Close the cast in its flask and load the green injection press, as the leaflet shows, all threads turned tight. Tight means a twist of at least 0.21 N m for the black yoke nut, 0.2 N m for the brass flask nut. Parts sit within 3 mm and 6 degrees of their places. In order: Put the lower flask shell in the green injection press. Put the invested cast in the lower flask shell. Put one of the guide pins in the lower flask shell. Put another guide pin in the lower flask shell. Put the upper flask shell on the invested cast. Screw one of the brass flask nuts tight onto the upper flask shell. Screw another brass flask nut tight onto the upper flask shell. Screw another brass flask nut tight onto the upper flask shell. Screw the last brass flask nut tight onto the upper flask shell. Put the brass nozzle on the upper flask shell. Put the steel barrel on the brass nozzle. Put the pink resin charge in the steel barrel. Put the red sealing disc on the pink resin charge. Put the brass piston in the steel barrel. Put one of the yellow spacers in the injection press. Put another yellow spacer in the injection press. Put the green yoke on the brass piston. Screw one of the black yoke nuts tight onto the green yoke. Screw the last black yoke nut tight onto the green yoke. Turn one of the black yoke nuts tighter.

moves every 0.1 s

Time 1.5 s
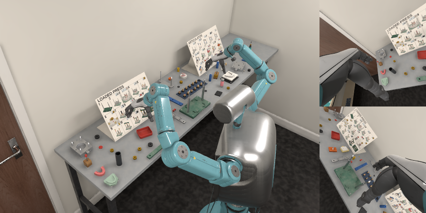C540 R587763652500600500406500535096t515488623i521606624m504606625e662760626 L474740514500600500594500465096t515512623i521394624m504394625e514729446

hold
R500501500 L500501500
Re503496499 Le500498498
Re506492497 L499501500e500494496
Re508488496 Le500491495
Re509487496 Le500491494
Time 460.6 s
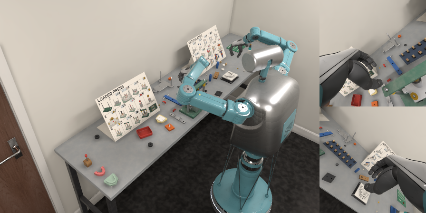C540 R633772716500600500424500565028t515525624i523569625m507568626e718753703 L538782645500600502581501441043t515482624i524425625m506424625e532743561

L451501478499496500500
L451502478499496500500
L452502478499496501500
L455501479500497501500e498503478
L460500482500497500500
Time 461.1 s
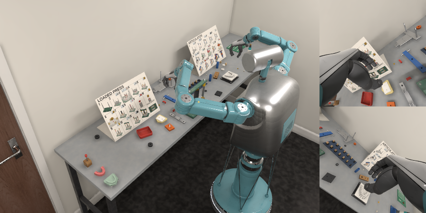C540 R633772716500600500424500565028t515525624i523569625m507568626e718753703 L513782633500600500585500447043t515482624i524425625m506424625e529747548

L469499486
L479500490499498500500
L488500494
hold
hold
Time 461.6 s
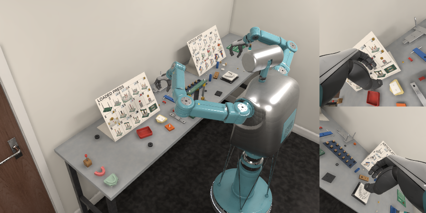C540 R633772716500600500424500565028t515525624i523569625m507568626e718753703 L503782628500600499586500449043t515482624i524425625m506424625e529748544

hold
hold
hold
L501499501
hold
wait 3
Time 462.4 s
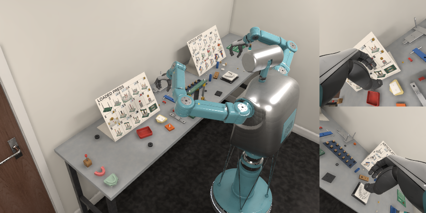C540 R633772716500600500424500565028t515525624i523569625m507568626e718753703 L503782629500600499586500449043t515482624i524425625m506424625e529748544

B502505500
B505513500
B509521500
B513529500
B516536500
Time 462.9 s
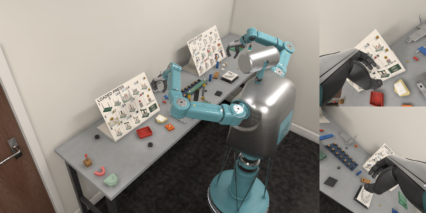C540 R625772712500600500424500565028t515525624i523569625m507568626e710753699 L495782625500600499586500449043t515482624i524425625m506424625e521748540

B518543499
B521549499
B523553499
L499501500 B525557500
B526560500
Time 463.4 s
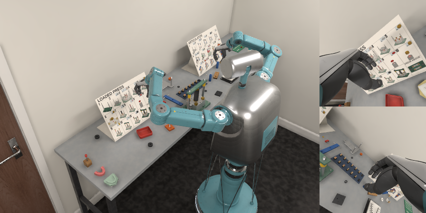C540 R598772699500600500424500565028t515525624i523569625m507568626e684753686 L468782612500600499586500449043t515482624i524425625m506424625e494748527

B527563499
B527564499
B527563500
B526561500
B525559499
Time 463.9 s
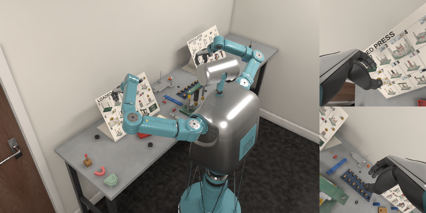C540 R564772683500600500424500565028t515525624i523569625m507568626e650753669 L434782596500600499586500449043t515482624i524425625m506424625e460748511

B524555499
B522551500
B520546500
B517539499
B514532499
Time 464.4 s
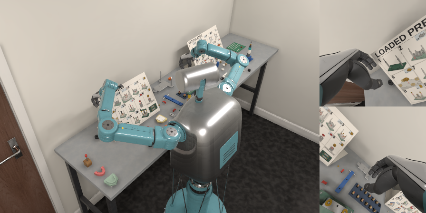C540 R538771670500600500424500566028t515525624i523569625m507568626e623753656 L408782583500600499586500449043t515482624i524425625m506424625e433748499

B510525500
B507517500
B504509500
hold
hold
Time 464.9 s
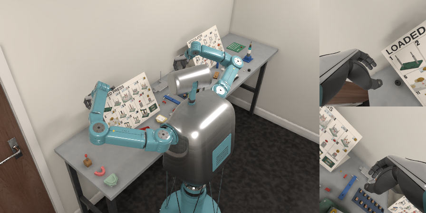C540 R530772666500600500424500566028t515525624i523569625m507568626e615753652 L400782579500600499586500448043t515482624i524425625m506424625e425748495

hold
hold
hold
L499511500
L498522500
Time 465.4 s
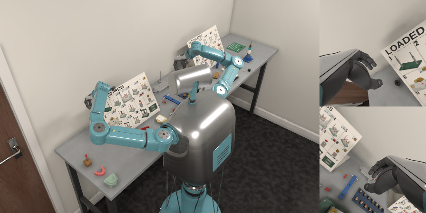C540 R530772666500600500424500566028t515525624i523569625m507568626e616753652 L400783580500600499586500448043t515482624i524425625m506424625e425748495

L496536499
L496544500
L496549500
L495549500501501500500e499519496
L495550499e499518499
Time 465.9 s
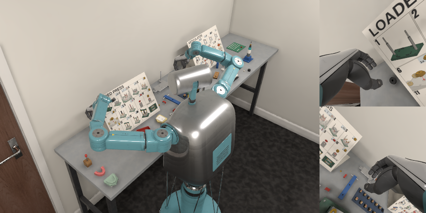C540 R530772666500600500424500566028t515525624i523569625m507568626e616753652 L398806580500600499585500448043t515482624i524425625m506424625e424758493

L495549499e500519499
L496545500e500519502
L497538500
L498528500
L498518500
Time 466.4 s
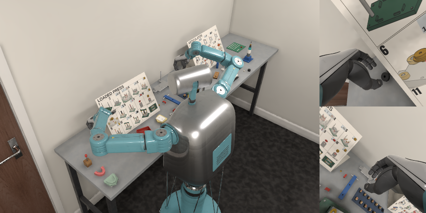C540 R530772666500600500424500566028t515525624i523569625m507568626e616753652 L396827579500600500585500448043t515482624i524425625m506424625e424767494

L499509500
hold
hold
hold
L500511500
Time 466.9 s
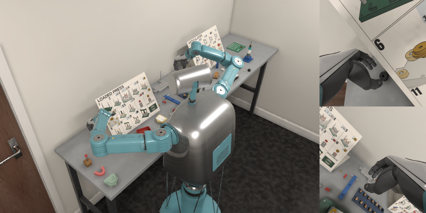C540 R530772666500600500424500566028t515525624i523569625m507568626e616753652 L396830579500600500585500448043t515482624i524425625m506424625e424768494

L501523501
L501526501
L501522501
L500515500
L500510500
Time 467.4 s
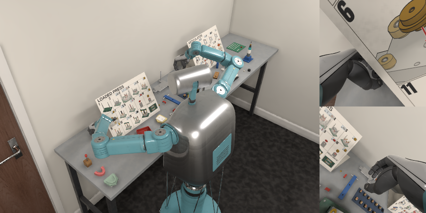C540 R530772666500600500424500566028t515525624i523569625m507568626e616753652 L396841580500600500585500448043t515482624i524425625m506424625e425774496

hold
hold
hold
Lt500495500i500505500m500504500
hold
Li500505500m500504500
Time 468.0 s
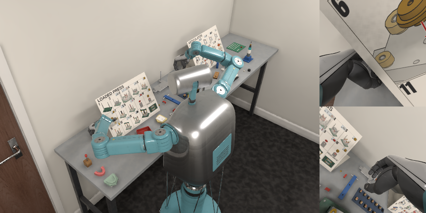C540 R530772666500600500424500566028t515525624i523569625m507568626e616753652 L396842580500600500585500448035t515478624i524429625m506427625e425774496

Lt500496500i500505500m500504500
Li500505500m500504500
Lt500497500i500505500m500504500
Lt500496500i500505500m500504500
Lt500501500i499500500m500504500
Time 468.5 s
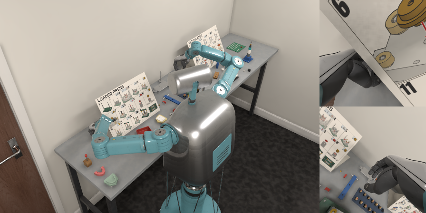C540 R530772666500600500424500566028t515525624i523569625m507568626e616753652 L396842580500600500585500448027t515475624i524434626m506433625e425774496

Li500499500m500504501
Lt500498499i500502499m500499500
Lt501491498i500505499m500500499
Lt501490498i499505499m500501498
Lt501493499m500502499
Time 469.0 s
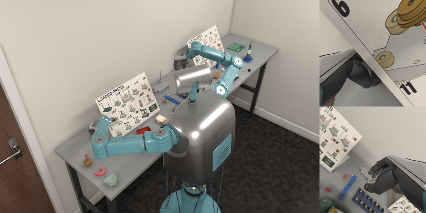C540 R530772666500600500424500566028t515525624i523569625m507568626e616753652 L396842580500600500585500448025t515474624i524434626m506434624e425774496

Li499506499
Lt501493499m500502500
Lt501491498i499507498m500503499
hold
L500499500
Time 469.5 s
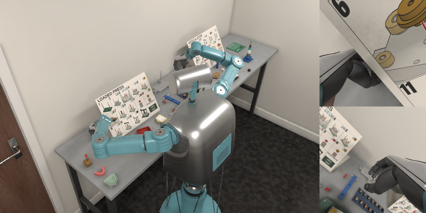C540 R530772666500600500424500566028t515525624i523569625m507568626e616753652 L396842580500600500585500448024t514474624i524435625m506435624e425774496

L500491500e499492500
L500480500500498500500
L501465500500495500500
L502455501500493500500
L504448502500491500500
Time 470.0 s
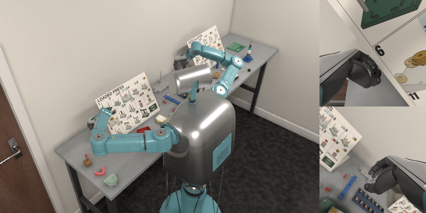C540 R530772666500600500424500566028t515525624i523569625m507568626e616753652 L396826580500600500589500455024t514474624i524435625m506435624e424768495

L507446503500490499500e499475506
L511445504500491499500t502490498e500473509
L513446505499491500500t502489498i499507498m500503499
L517448507499490500500
L522451509500490500500t502488497i499508498
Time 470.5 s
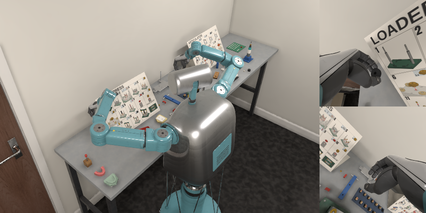C540 R530772666500600500424500566028t515525624i523569625m507568626e616752652 L403798583500600500596500471024t515474624i524435625m506435624e425755501

L528454511500491500500t502487497m500504499
L533458513500492500500t502489497i499507498m500503499e507476526
L539465515t502488497i498508498e509476527
L544474517t502490498e510479527
L548485518t502492498i499507498m500502499e514476528
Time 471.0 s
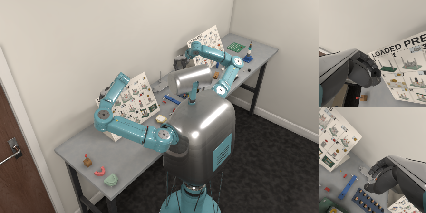C540 R530772666500600500424500566028t515525624i523569625m507568626e616753652 L423779590500600501598500480024t515473624i524435626m506435624e428744513

L548496518e516473526
L539505515e514481522
L528512510m500502500
L514511505
hold
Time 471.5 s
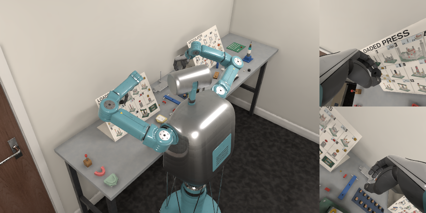C540 R530772666500600500424500566028t515525624i523569625m507568626e615753652 L438782596500600500598500480024t515474624i524435625m506435625e434737523

hold
hold
hold
B499498500
B496492500
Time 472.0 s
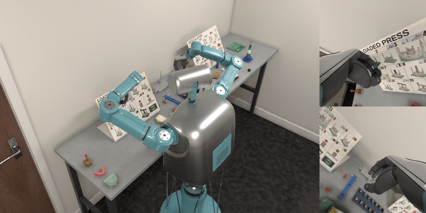C540 R530772666500600500424500566028t515525624i523569625m507568626e616753653 L439782596500600501598500480024t515474624i524435625m506435625e434737523

B492485500
B488477500
B484469500
B480463500
B477457500
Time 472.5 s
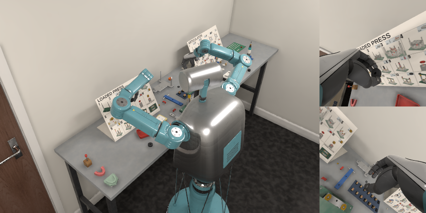C540 R547772673500600500424500566028t515525624i523569625m507568626e630753658 L455782603500600501598500480024t515474624i524435625m506435625e448737529

B475451500
B472447500
B470444500
B469441500
B469439500
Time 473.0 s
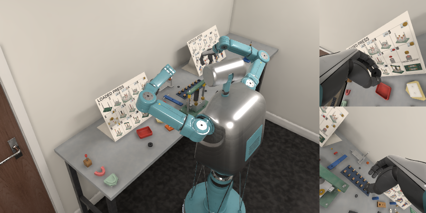C540 R580771685500600500424500566028t515525624i523569625m507568626e661753670 L488782615500600501598500480024t515474624i524435625m506435625e480737541

L500500501 B468439500
B468440500
B469442500
B471444500
Lt503490498 B473448500
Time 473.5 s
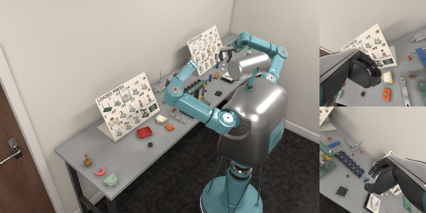C540 R614772699500600500424500566028t515525624i523569625m507568626e696753684 L522782628500600500598500480024t515474624i524435625m506435625e514737555

B475452500
B477457500
B481463501
B485471500
B488478500
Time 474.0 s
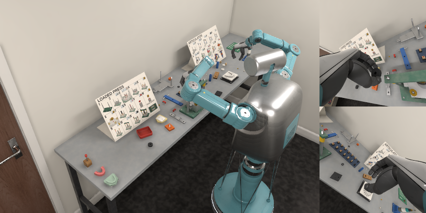C540 R636772707500600500424500566028t515525624i523569625m507568626e719753693 L544782637500600500598500480024t516474624i524435625m506435625e537737564

B492485500
B496493500
hold
hold
hold
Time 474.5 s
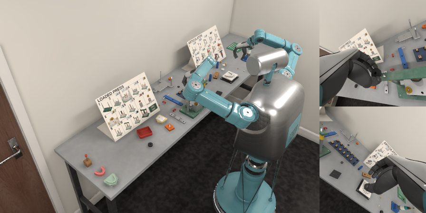C540 R638772708500600500424500565028t515525624i523569625m507568626e724753694 L546782638500600501598500480024t516474624i524435625m506435625e542737565

Lt501491498
hold
hold
L499503501
L498505502
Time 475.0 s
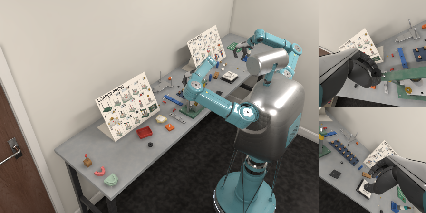C540 R638772708500600500424500565028t515525624i523569625m507568626e724753694 L546783638500600500598500480024t515474624i524435625m506435625e542737565

L499506502499499500500
L499505501
L500503500
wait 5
L499500500
hold
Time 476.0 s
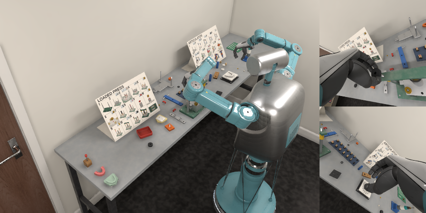C540 R638772708500600500424500565028t515525624i523569625m507568626e724753694 L546785638500600500598500481024t515474624i524435625m506435625e542738566

hold
hold
L500501500
L500502501
L500504501
L500505501
